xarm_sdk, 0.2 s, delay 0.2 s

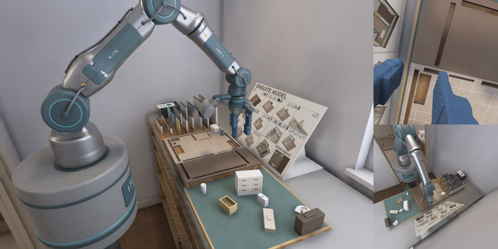R 602 171 116, -1 1 -100, -99 -17 1, 42. Base. Camera 345 -673 562, 6 91 -41, 99 -9 -7
arm.set_servo_cartesian([602.1, 171.1, 115.9, 179.4, 0.9, -80.2])
arm.set_gripper_position(395)
base.move(0.0, 0.0, 0.0)

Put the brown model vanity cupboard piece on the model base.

arm.set_servo_cartesian([624.7, 57.3, 117.0, 179.6, 0.7, -104.4])
